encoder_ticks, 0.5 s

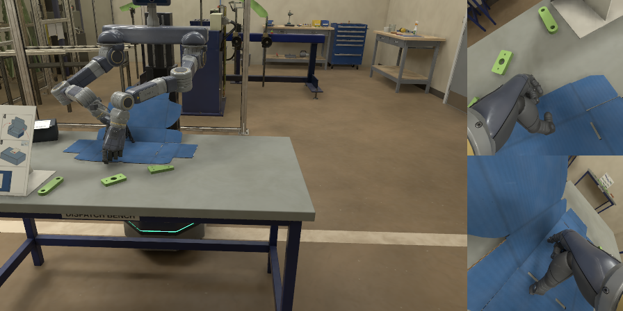R joints 42 59 -80 85 91 -78 -65, 446 -92 12, 1 0 -100, -19 98 0, 74, tips 15 -14 121, 15 106 123, 6 44 75, -9 41 66, -21 39 59. L joints -9 80 -88 28 84 -63 41, 629 -74 15, -38 -22 -90, -93 4 38, 29, tips 16 -16 107, 16 -77 107, 6 -44 74, -10 -40 66, -22 -39 60. Torso joints 495. Base. Camera 1939 433 601, -92 -1 -40, -2 100 2
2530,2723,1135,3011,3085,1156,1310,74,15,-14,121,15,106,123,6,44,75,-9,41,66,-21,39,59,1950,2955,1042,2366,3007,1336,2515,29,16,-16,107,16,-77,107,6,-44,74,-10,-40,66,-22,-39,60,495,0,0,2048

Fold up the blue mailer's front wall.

2533,2706,1124,2994,3079,1164,1290,59,18,-8,123,16,101,125,6,44,75,-9,41,66,-21,38,60,1982,2944,1033,2436,2987,1342,2553,29,16,-16,107,16,-77,107,6,-44,74,-10,-41,66,-21,-39,60,494,0,0,2048
